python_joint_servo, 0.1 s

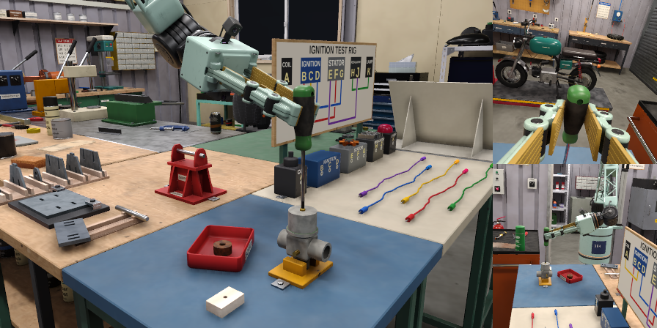R joints 11 48 94 -81 72 -42, 815 -474 280, -11 -93 -35, -99 11 2, 32. Torso joints 163. Camera 273 -836 359, 73 63 -25, 65 -76 -1
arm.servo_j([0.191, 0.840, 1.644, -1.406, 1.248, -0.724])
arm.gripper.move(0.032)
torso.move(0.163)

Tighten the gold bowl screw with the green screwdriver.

arm.servo_j([0.189, 0.901, 1.516, -1.304, 1.363, -0.741])
arm.gripper.move(0.000)
